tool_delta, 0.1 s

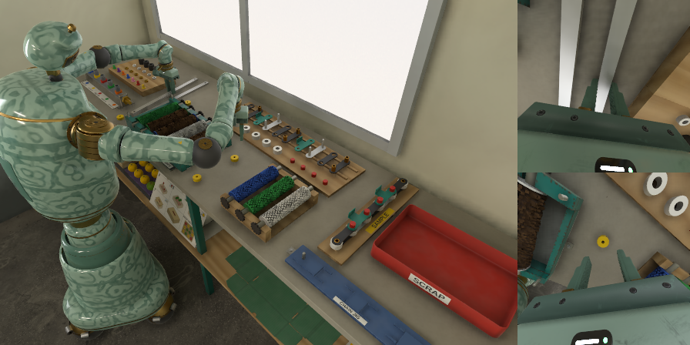R -106 776 1097, -1 100 0, 100 1 -4, 48. L -459 874 1648, 1 100 0, -79 1 61, 21. Base. Camera 888, -1 66 75, 100 2 0

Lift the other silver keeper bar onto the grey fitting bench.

R500500500 L500499503500500500516 B500500500
